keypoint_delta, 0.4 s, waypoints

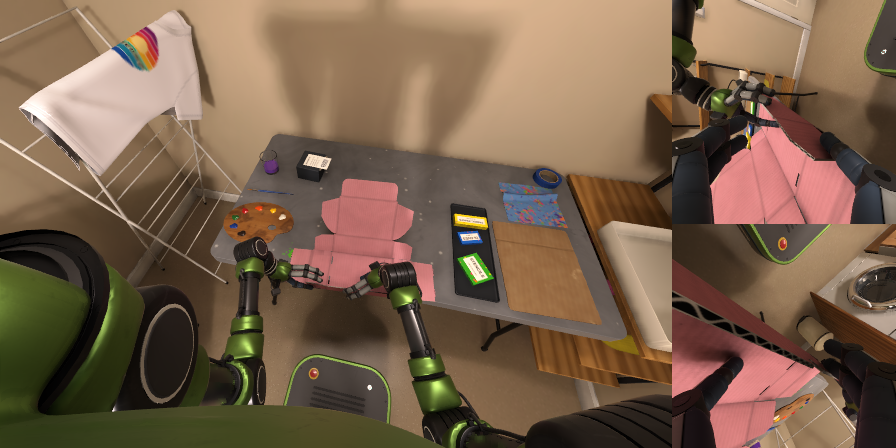R 71 847 311, -62 79 1, -57 -44 -70, 88, tips 0 -54 145, 12 51 146, -12 51 147. L -75 816 312, 91 39 -15, -40 92 -3, 79, tips 0 49 146, 12 -47 147, -12 -47 146. Base. Camera 1650, 0 83 56, 100 0 0

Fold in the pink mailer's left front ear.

R502515501495499486501495497t500501500i500495500m500495500 L549489546497504498502497499t500500500i500500500m500500500 B500500500
